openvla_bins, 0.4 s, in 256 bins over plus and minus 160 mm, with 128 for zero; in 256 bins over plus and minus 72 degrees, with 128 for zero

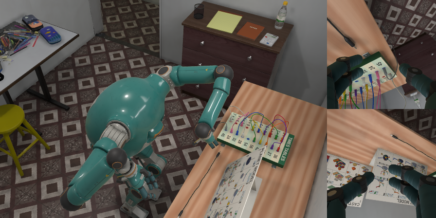R -42 315 1244, 50 63 60, -1 -69 73, 22, tips 0 -20 145, 12 19 146, -12 19 146. L 239 150 1678, 26 22 94, -53 -78 33, 57, tips 0 37 145, 12 -38 147, -12 -37 146. Base. Camera 2193, 0 -69 -72

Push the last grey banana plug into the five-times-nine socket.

128 128 128 128 128 128 46 128 128 128 128 128 128 128 128 128 88 163 144 125 137 139 49 128 116 128 128 139 128 128 139 128 128 128 128
